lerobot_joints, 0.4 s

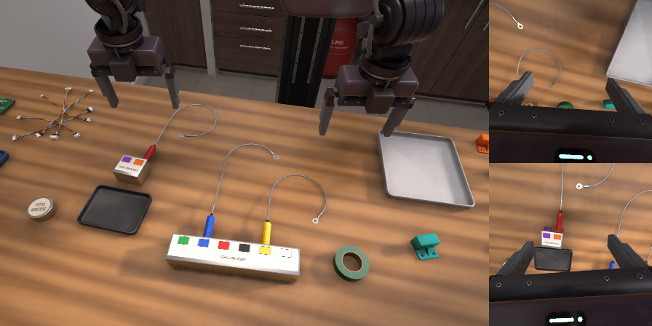R joints -23 134 11 102 -62 35 125, 461 -406 181, 0 0 -100, 0 100 0, 110. L joints 116 6 -110 80 -78 28 162, 512 -4 168, 0 0 -100, 0 100 0, 110. Torso joints 663. Camera 898 -203 562, -60 -1 -80, -2 100 0
{"right_j1.pos": -23.2, "right_j2.pos": 134.4, "right_j3.pos": 11.4, "right_j4.pos": 102.0, "right_j5.pos": -61.7, "right_j6.pos": 35.2, "right_j7.pos": 125.1, "right_grip.pos": 100, "left_j1.pos": 115.6, "left_j2.pos": 6.1, "left_j3.pos": -110.0, "left_j4.pos": 79.5, "left_j5.pos": -77.9, "left_j6.pos": 27.9, "left_j7.pos": 161.9, "left_grip.pos": 100, "t1.pos": 663.2}

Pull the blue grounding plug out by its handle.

{"right_j1.pos": -22.5, "right_j2.pos": 134.9, "right_j3.pos": 11.5, "right_j4.pos": 101.7, "right_j5.pos": -62.5, "right_j6.pos": 36.1, "right_j7.pos": 124.8, "right_grip.pos": 100, "left_j1.pos": 116.3, "left_j2.pos": 5.9, "left_j3.pos": -109.9, "left_j4.pos": 79.2, "left_j5.pos": -78.4, "left_j6.pos": 28.7, "left_j7.pos": 161.6, "left_grip.pos": 100, "t1.pos": 619.3}
